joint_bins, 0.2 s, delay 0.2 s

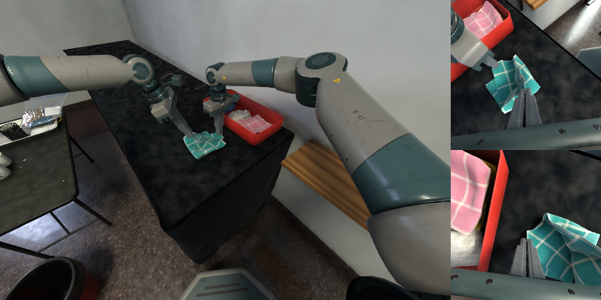R joints 98 8 -112 60 -70 78 7, 730 -38 31, -5 1 -100, -65 76 4, 2. L joints 105 35 -104 99 112 -62 -32, 628 84 118, 2 -39 -92, -100 0 -2, 2. Torso joints 546. Base. Head -6 46. Camera 137 -7 522, 69 -7 -72, -10 -100 0

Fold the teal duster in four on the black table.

133 128 127 126 134 135 151 0 134 131 125 134 127 129 135 0 128 128 128 128 128 128
